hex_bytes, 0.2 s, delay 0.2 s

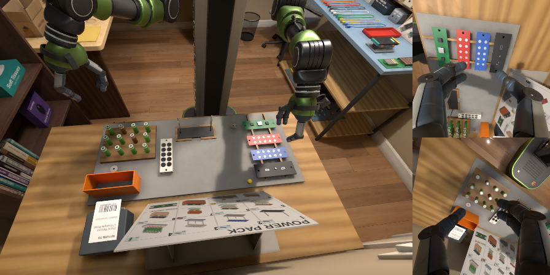R -336 401 419, 0 100 0, 72 0 69, 56, tips 0 -37 145, 12 36 147, -12 36 147. L 286 499 363, 0 100 0, 12 0 -99, 52, tips 0 35 146, 12 -34 146, -12 -34 146. Base. Camera 688, 3 84 55, 100 -3 0

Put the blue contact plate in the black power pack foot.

80580085E8008008008E08008008008008008008008008007F77FF86480080080095F800800800800800800800800800800800800
